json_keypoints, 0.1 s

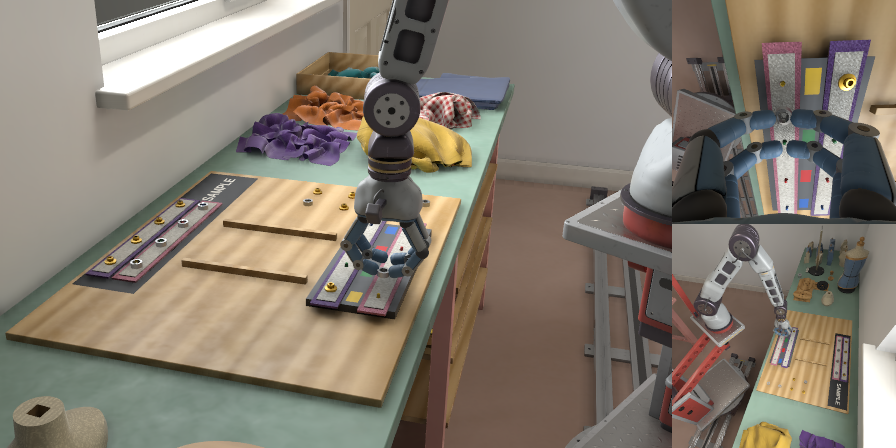R 538 -312 49, -1 0 -100, 48 -88 0, 14, tips 19 -15 131, 18 14 131, -18 10 129, -18 -10 129. Base. Camera 1322 362 581, -65 -64 -41, -71 71 0
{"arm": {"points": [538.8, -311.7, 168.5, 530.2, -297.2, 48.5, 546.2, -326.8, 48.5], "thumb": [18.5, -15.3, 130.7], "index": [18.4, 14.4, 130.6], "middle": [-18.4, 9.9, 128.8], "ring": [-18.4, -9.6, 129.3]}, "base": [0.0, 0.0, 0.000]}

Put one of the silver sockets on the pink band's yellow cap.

{"arm": {"points": [558.5, -300.7, 165.3, 553.8, -291.9, 45.3, 563.4, -309.5, 45.3], "thumb": [18.5, -13.2, 129.6], "index": [18.4, 10.9, 128.9], "middle": [-18.4, 10.9, 129.8], "ring": [-18.4, -10.0, 128.5]}, "base": [-0.1, 0.0, 0.000]}
